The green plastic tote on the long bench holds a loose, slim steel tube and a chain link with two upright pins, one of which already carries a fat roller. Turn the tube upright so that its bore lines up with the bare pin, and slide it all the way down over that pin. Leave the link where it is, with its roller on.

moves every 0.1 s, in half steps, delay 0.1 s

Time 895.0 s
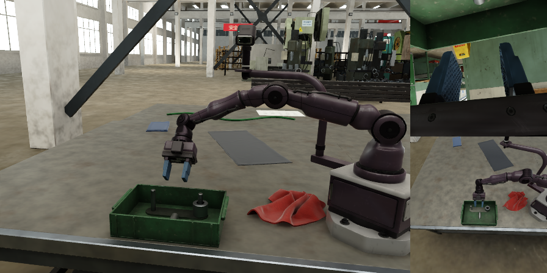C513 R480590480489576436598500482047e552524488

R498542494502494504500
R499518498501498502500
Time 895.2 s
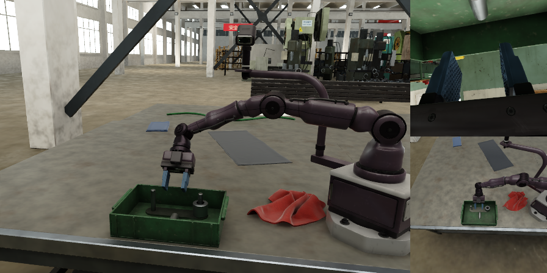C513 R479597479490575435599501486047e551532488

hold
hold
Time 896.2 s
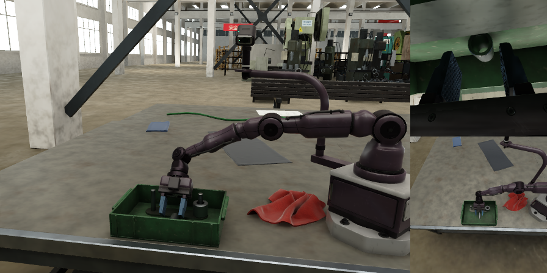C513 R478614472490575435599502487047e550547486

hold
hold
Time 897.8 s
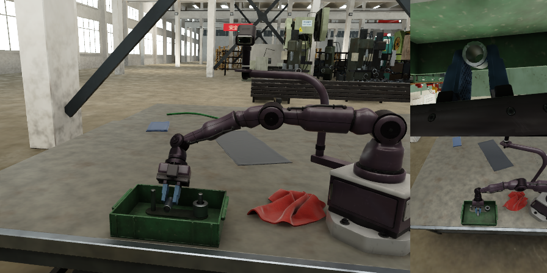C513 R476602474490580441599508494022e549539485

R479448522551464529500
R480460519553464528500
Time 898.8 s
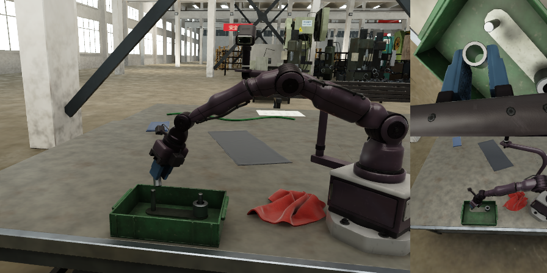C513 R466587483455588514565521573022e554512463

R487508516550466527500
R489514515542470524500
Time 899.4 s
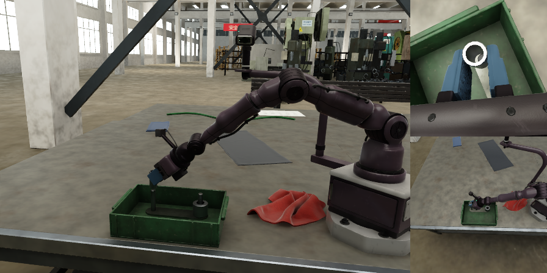C513 R463591488432567530539499592022e554515454

hold
hold
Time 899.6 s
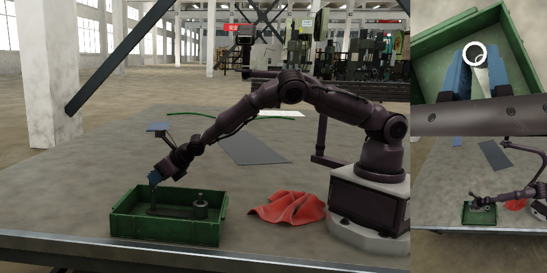C513 R463592489431566530539499592022e554515454

R502502499
R502504499
R502506499
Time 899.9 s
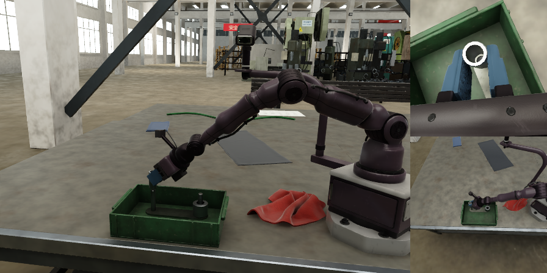C513 R463592489431566530539499592022e554515454

R500508500
R500510500
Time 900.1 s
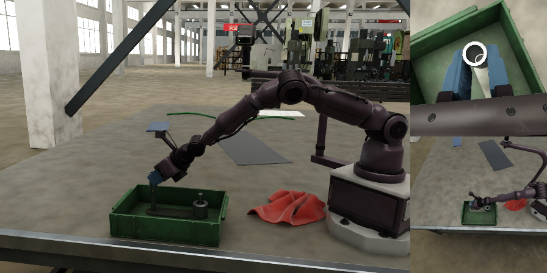C513 R463592488431566530539499592022e554516454

R500510500
R500506500
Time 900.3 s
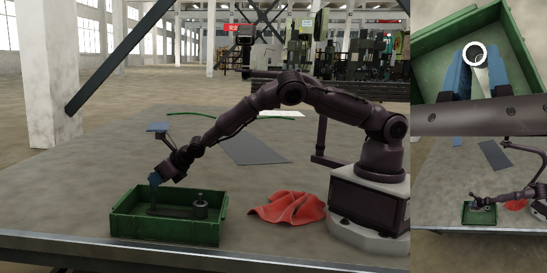C513 R463593488431566530539499592022e553516454

hold
hold
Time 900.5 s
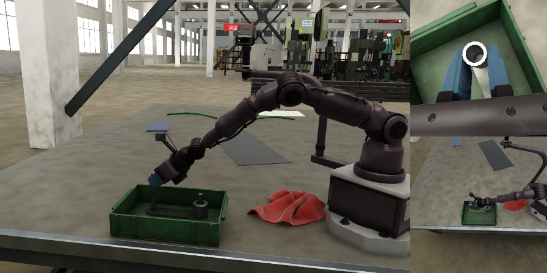C513 R463594488431566530539499592022e553517454

R500516500
R500534500
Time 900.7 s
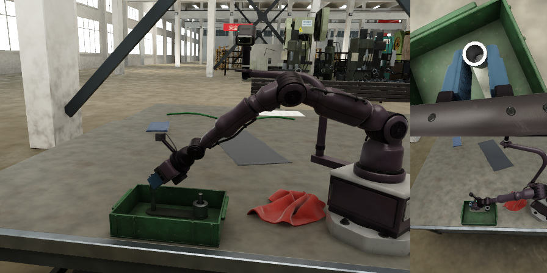C513 R463594488431566530539499592022e553517454

R500548500
R500550500
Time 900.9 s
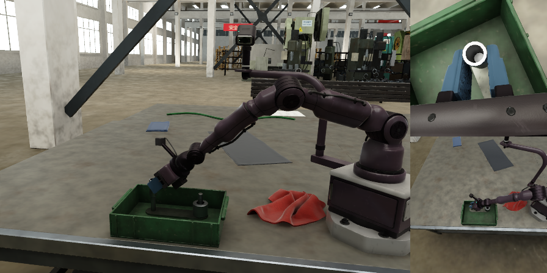C513 R463599488431566530539500592022e552520454

R500548500
R500540500
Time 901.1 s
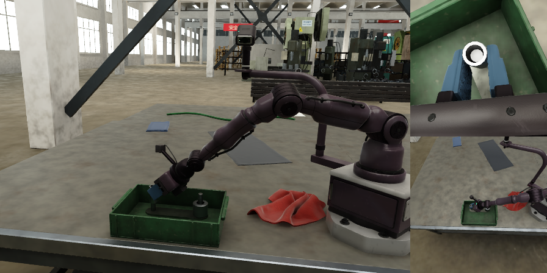C513 R463604488431566530539499592022e551524454

R502530499
R500520500
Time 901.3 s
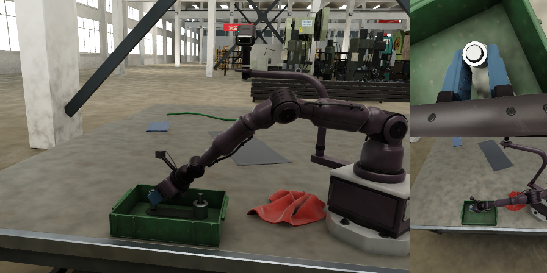C513 R463608488431566530539499592022e550528454

R500510500
R500504500
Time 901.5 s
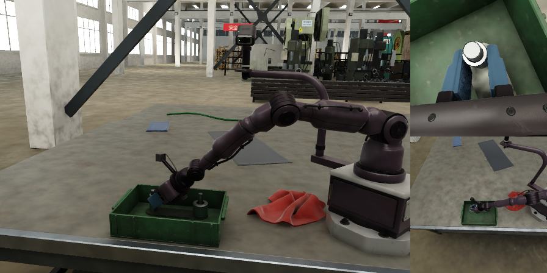C513 R463610488431566530539500592022e550529454

hold
hold
R500502500500500500520
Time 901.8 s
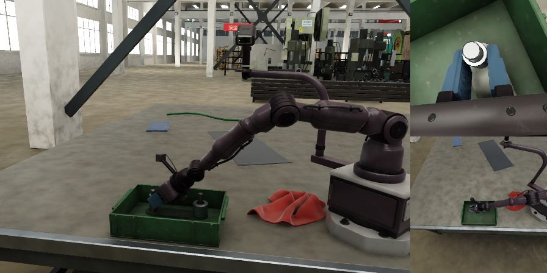C513 R463610488431566530539500592022e550530454

hold
R500500500
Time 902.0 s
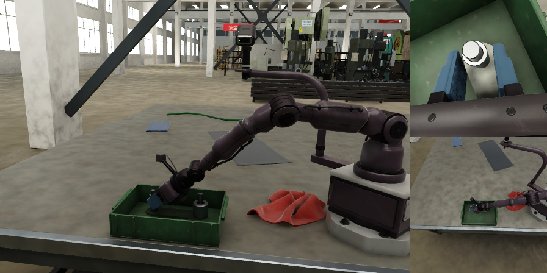C513 R463611488431566530539500592042e550530454

hold
R504488498
R509470496
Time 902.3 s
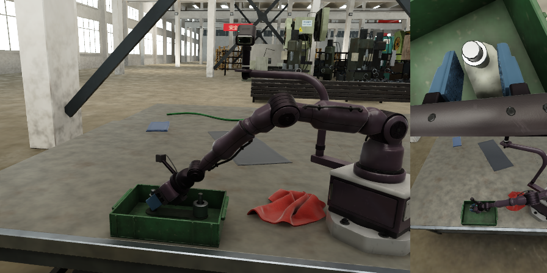C513 R463611488431566530539500592042e550530454

R514450492
R520432492
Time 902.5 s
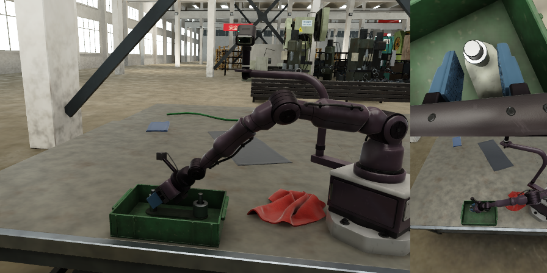C513 R464608488431566530539500592042e551527453

R524422490
R525418488
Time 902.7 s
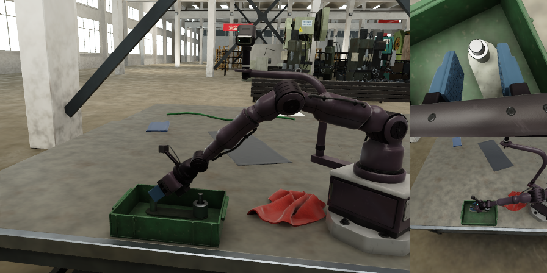C513 R466601487431566530539500592042e553520452

R528418489
R530418488
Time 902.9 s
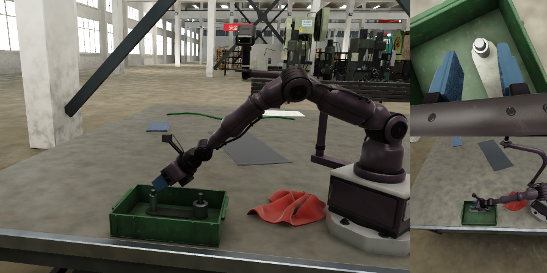C513 R469592486431566530539500592042e556512451

R522438491
R511470495
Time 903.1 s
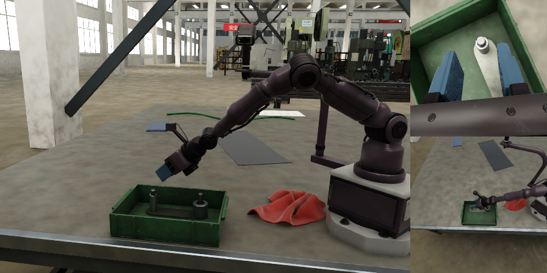C513 R472583485431566530539500592042e560504450

hold
hold
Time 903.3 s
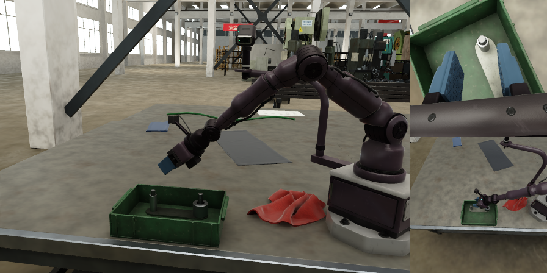C513 R473579484431566530539500592042e563501449

hold
hold
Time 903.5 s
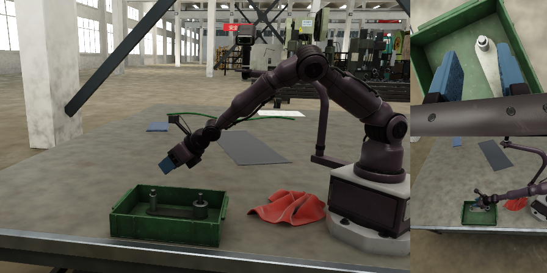C513 R473579484431566530539500592042e563501449

hold
hold
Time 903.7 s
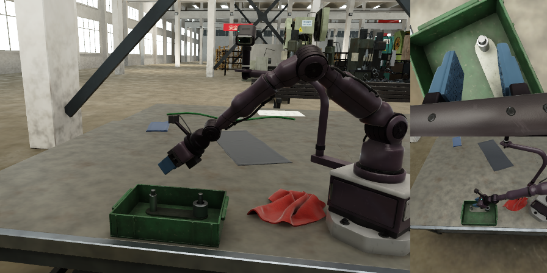C513 R473579484431566530539500592042e563501449

hold
hold
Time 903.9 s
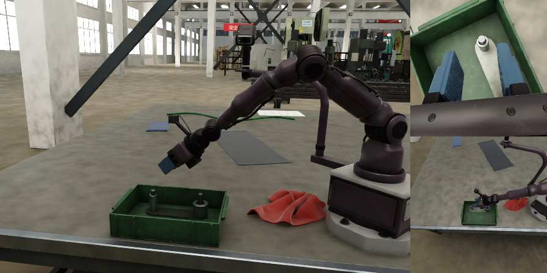C513 R473579484431566530539500592042e563501449

hold
hold
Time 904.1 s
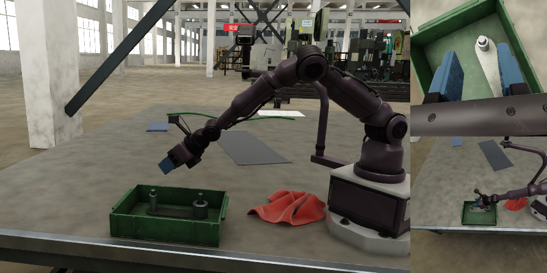C513 R473579484431566530539500592042e562501449

done
